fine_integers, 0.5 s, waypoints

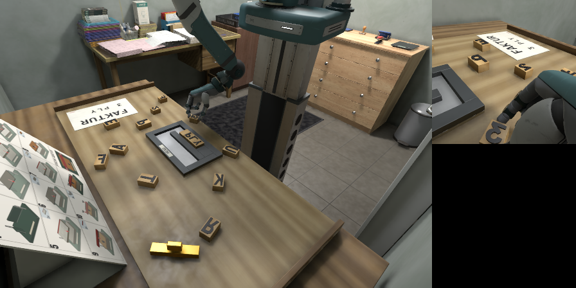R 337 -119 37, 54 22 -81, 38 -93 0, 18, tips 15 22 124, 15 66 126, 7 44 70. Camera 894 470 534, -60 -51 -62, -67 74 4
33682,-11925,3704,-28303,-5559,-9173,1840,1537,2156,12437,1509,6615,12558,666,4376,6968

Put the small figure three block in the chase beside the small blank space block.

33845,-11901,3697,-28446,-9119,-5331,391,1544,2874,12296,1612,5910,12380,671,4376,6476
